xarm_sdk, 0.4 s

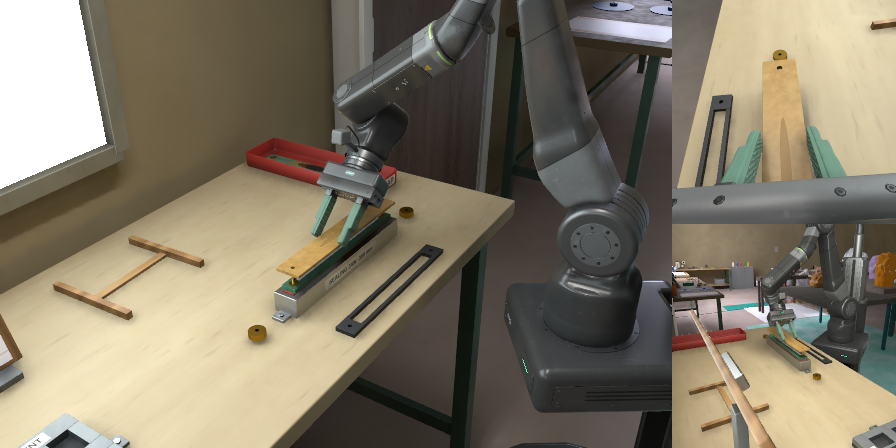R 488 -90 88, 42 61 -67, 83 -57 0, 45. Base. Camera 458 975 705, 2 -87 -49, -100 0 -3
arm.set_servo_cartesian([487.6, -89.9, 87.9, 180.0, -47.9, 55.6])
arm.set_gripper_position(348)
base.move(0.0, 0.0, 0.0)

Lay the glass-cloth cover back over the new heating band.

arm.set_servo_cartesian([487.7, -89.8, 77.5, 180.0, -47.9, 55.6])
arm.set_gripper_position(271)
